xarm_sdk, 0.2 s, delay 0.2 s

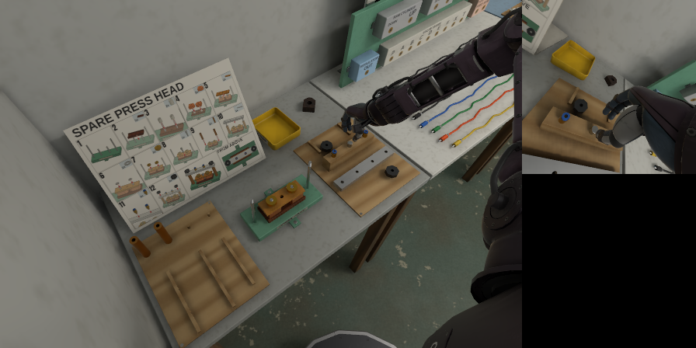R 316 -556 93, 0 0 -100, 72 -69 0, 26, tips 13 21 104, 20 59 105, 5 59 106, -8 34 56, -18 33 50. Base. Camera 245 63 741, 30 -50 -81, -90 -44 -6
arm.set_servo_cartesian([315.6, -555.9, 93.4, -179.8, -0.2, 46.4])
arm.set_gripper_position(270)
arm.move_thumb(12.7, 20.6, 104.2)
arm.move_index(19.9, 58.7, 105.0)
arm.move_middle(5.5, 58.9, 105.5)
arm.move_ring(-7.9, 33.9, 55.6)
arm.move_little(-17.9, 32.8, 50.5)
base.move(0.0, 0.0, 0.0)

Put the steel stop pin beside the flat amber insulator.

arm.set_servo_cartesian([314.6, -557.0, 79.5, -180.0, 0.1, 46.3])
arm.set_gripper_position(271)
arm.move_thumb(12.8, 20.5, 104.4)
arm.move_index(19.8, 58.1, 105.1)
arm.move_middle(5.1, 59.3, 105.2)
arm.move_ring(-7.9, 33.9, 55.5)
arm.move_little(-17.4, 32.9, 50.2)
base.move(-0.1, 0.1, 0.0)
